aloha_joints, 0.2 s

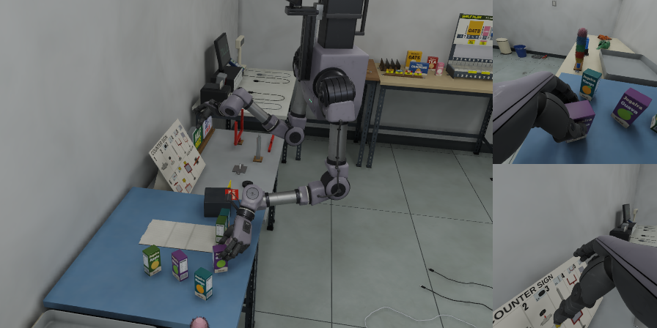R joints 2 -4 129 135 78 -100, 520 -283 1100, 70 -10 -71, 10 -97 23, 96, tips 15 -12 123, 26 105 124, 5 106 125, -16 106 122, -40 102 103. L joints -10 6 93 -45 -63 130, 437 426 899, 63 11 -77, 18 -98 0, 32, tips 15 -21 124, 22 -68 126, 5 -68 125, -11 -40 66, -27 -38 60. Torso joints 577. Base. Camera 494 1604 1865, -10 -88 -47, -100 9 3
[-0.168, 0.100, 1.626, -0.782, -1.093, 2.277, 0.33, 0.015, -0.021, 0.124, 0.022, -0.068, 0.126, 0.005, -0.068, 0.125, -0.011, -0.040, 0.066, -0.027, -0.038, 0.060, 0.031, -0.062, 2.251, 2.362, 1.359, -1.742, 1.00, 0.015, -0.012, 0.123, 0.026, 0.105, 0.124, 0.005, 0.106, 0.125, -0.016, 0.106, 0.122, -0.040, 0.102, 0.103, 0.577, 0.000, 0.000, 0.000]

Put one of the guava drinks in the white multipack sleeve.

[-0.170, 0.102, 1.628, -0.779, -1.091, 2.273, 0.15, 0.016, -0.035, 0.122, 0.022, -0.064, 0.124, 0.005, -0.065, 0.124, -0.011, -0.040, 0.064, -0.027, -0.038, 0.057, 0.031, -0.062, 2.251, 2.361, 1.359, -1.742, 1.00, 0.015, -0.012, 0.123, 0.026, 0.105, 0.124, 0.005, 0.106, 0.125, -0.016, 0.106, 0.122, -0.040, 0.102, 0.103, 0.577, 0.000, 0.000, 0.000]
